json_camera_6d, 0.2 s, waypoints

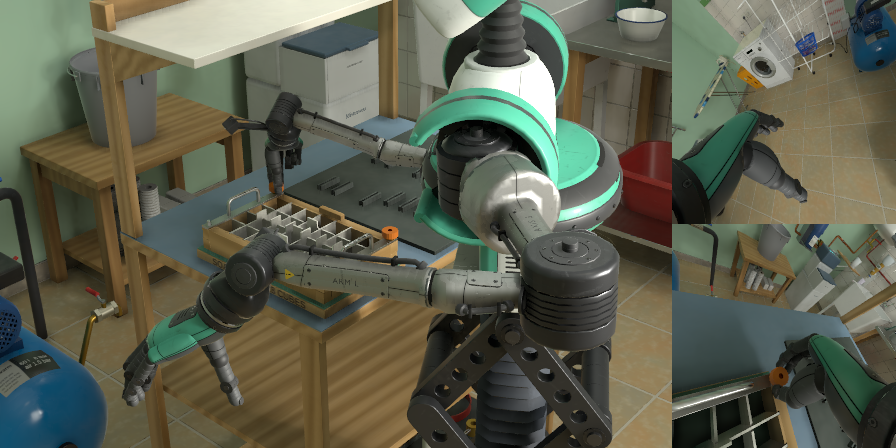R -122 -82 2178, 1 89 46, -10 -46 88, 22, tips 13 27 125, 24 65 125, 6 63 125, -10 40 59, -21 39 53. L -177 200 1270, 3 88 47, 98 8 -20, 96, tips 15 12 123, 21 -106 124, 4 -106 125, -13 -107 122, -28 -104 102. Base. Camera 1833, -3 -88 -47
{"right": {"position": [-0.122, -0.082, 2.178], "rotation": [-0.995, 0.057, -0.085, -0.101, -0.456, 0.884], "gripper": 0.022, "thumb": [0.013, 0.027, 0.125], "index": [0.024, 0.065, 0.125], "middle": [0.006, 0.063, 0.125], "ring": [-0.010, 0.040, 0.059], "little": [-0.021, 0.039, 0.053]}, "left": {"position": [-0.177, 0.200, 1.270], "rotation": [0.218, -0.461, 0.860, 0.976, 0.080, -0.204], "gripper": 0.096, "thumb": [0.015, 0.012, 0.123], "index": [0.021, -0.106, 0.124], "middle": [0.004, -0.106, 0.125], "ring": [-0.013, -0.107, 0.122], "little": [-0.028, -0.104, 0.102]}, "base": [0.000, 0.000, 0.000]}

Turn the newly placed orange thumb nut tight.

{"right": {"position": [-0.124, -0.083, 2.176], "rotation": [-0.992, -0.034, 0.119, 0.121, -0.462, 0.879], "gripper": 0.023, "thumb": [0.014, 0.026, 0.124], "index": [0.024, 0.066, 0.125], "middle": [0.006, 0.064, 0.125], "ring": [-0.010, 0.040, 0.060], "little": [-0.020, 0.039, 0.054]}, "left": {"position": [-0.178, 0.200, 1.270], "rotation": [0.218, -0.462, 0.860, 0.976, 0.079, -0.204], "gripper": 0.096, "thumb": [0.015, 0.012, 0.123], "index": [0.021, -0.106, 0.124], "middle": [0.004, -0.106, 0.125], "ring": [-0.013, -0.107, 0.122], "little": [-0.028, -0.104, 0.102]}, "base": [0.000, 0.000, 0.000]}
